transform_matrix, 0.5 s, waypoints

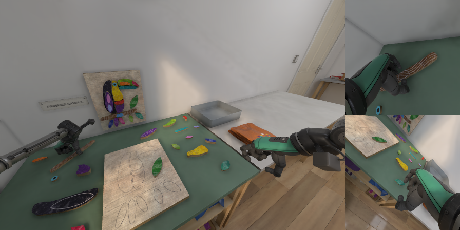R 434 -269 948, 0 0 -100, 77 64 0, 25, tips 16 20 106, 17 75 108, 6 43 74, -10 40 66, -21 39 60. L 594 548 809, -1 0 -100, -30 -95 0, 19, tips 16 -23 106, 17 -70 107, 6 -44 74, -10 -40 66, -21 -39 60. Base. Camera 168 3 1288, 87 4 -48, 4 -100 -1
right matrix: -0.643 0.766 -0.004 0.434 0.766 0.643 0.003 -0.269 0.005 -0.001 -1.000 0.948; gripper: 0.025; thumb: 0.016 0.020 0.106; index: 0.017 0.075 0.108; middle: 0.006 0.043 0.074; ring: -0.010 0.040 0.066; little: -0.021 0.039 0.060
left matrix: 0.953 -0.303 -0.011 0.594 -0.303 -0.953 0.005 0.548 -0.012 -0.001 -1.000 0.809; gripper: 0.019; thumb: 0.016 -0.023 0.106; index: 0.017 -0.070 0.107; middle: 0.006 -0.044 0.074; ring: -0.010 -0.040 0.066; little: -0.021 -0.039 0.060
base: 0.000 0.000 0.000

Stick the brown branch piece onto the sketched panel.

right thumb: 0.016 0.020 0.107; index: 0.016 0.075 0.108; middle: 0.006 0.044 0.075; little: -0.021 0.039 0.059
left matrix: 0.953 -0.303 -0.009 0.594 -0.303 -0.953 0.006 0.548 -0.010 -0.003 -1.000 0.793; gripper: 0.020; thumb: 0.016 -0.024 0.106; index: 0.016 -0.070 0.107
